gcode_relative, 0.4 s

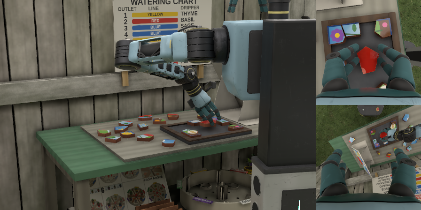R 442 -37 504, 0 0 -100, 0 100 0, 112, tips 19 -66 131, 19 66 131, -19 66 131, -19 -66 131. L 452 95 71, 12 -53 -84, -98 -21 -1, 40, tips 19 28 131, 19 -28 131, -19 -30 131, -19 30 131. Base. Camera -1264 549 545, 96 -13 -23, -14 -99 -1

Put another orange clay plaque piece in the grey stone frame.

T2 G91 G1 X0.0 Y1.4 Z-3.4 A1.1 B0.9 C1.0 S39.8
T2 M100 (middle) 0.0 2.1 0.1
T2 M100 (ring) 0.0 -1.1 0.1
